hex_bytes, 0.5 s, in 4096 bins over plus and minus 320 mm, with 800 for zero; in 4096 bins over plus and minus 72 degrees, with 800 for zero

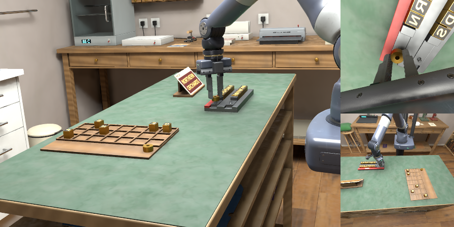R 134 331 1421, 1 100 -6, 96 1 29, 23. Base. Camera 1243, -2 26 96, 100 6 0

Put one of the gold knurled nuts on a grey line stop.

80380481E800800800FF8800800800
